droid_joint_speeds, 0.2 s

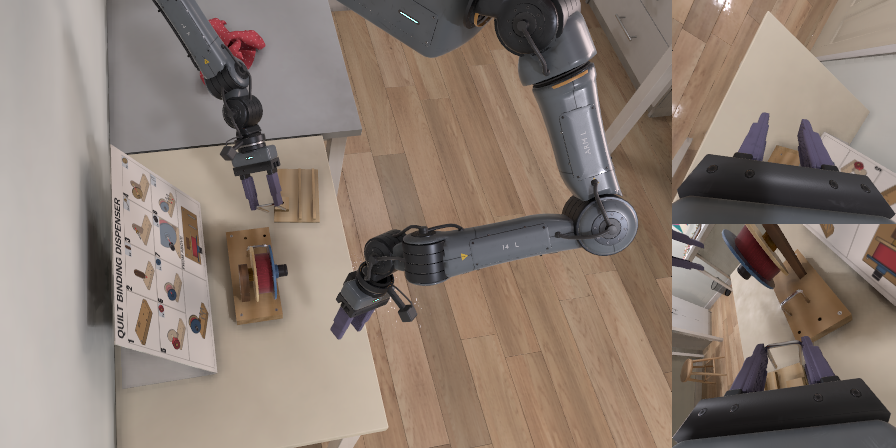R joints 45 45 -124 103 25 -13 -99, 299 -76 93, 38 67 -63, 54 -72 -44, 49. L joints 19 53 -53 109 -41 -53 -6, 428 260 153, 42 1 -91, 87 -30 40, 42. Torso joints 711. Base. Camera 836 432 1299, -43 -25 -87, -63 77 9

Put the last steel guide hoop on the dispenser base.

[-0.08, -0.10, -0.04, -0.19, 0.43, 0.13, -0.69, 0.59, 0.00, 0.00, 0.00, 0.00, 0.00, 0.00, 0.00, 0.56, 0.000, 0.000, 0.000, 0.00]
